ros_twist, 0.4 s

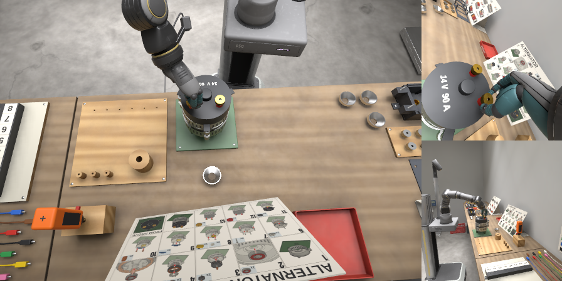R 503 -168 193, -2 -2 -100, 74 68 -3, 12, tips 13 22 104, 13 57 106, 5 36 62. Base. Camera 781 -99 674, -35 -2 -94, -9 100 1

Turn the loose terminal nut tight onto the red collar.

twist: {linear: {x: -0.001, y: 0.002, z: -0.002}, angular: {x: 0.00, y: 0.01, z: -1.85}}
gripper: {position: 0.000}
thumb: {thumb_x: 0.002, thumb_y: 0.020, thumb_z: -0.005}
index: {index_x: 0.002, index_y: -0.018, index_z: -0.006}
middle: {middle_x: 0.000, middle_y: 0.000, middle_z: -0.006}
cmd_vel: {linear: {x: 0.000, y: 0.000}, angular: {z: 0.000}}
